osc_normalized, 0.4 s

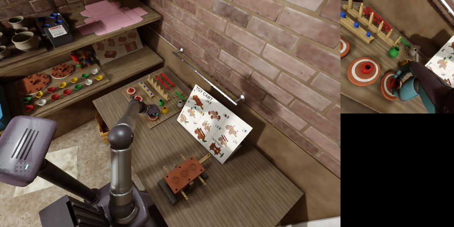R 490 415 838, 0 0 -100, 100 0 0, 19, tips 15 29 124, 24 64 125, 7 63 125, -10 41 61, -21 40 56. Base. Camera 164 -252 1865, 34 48 -81, 81 -59 -1

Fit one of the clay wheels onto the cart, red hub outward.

[-0.003, 0.001, 0.094, 0.000, 0.000, 0.000, 0.90, 0.000, 0.000, 0.000, 0.000, 0.000, 0.000, 0.000, 0.000, 0.000, 0.001, -0.001, -0.024, -0.005, 0.002, -0.012, 0.000, 0.000, 0.000]
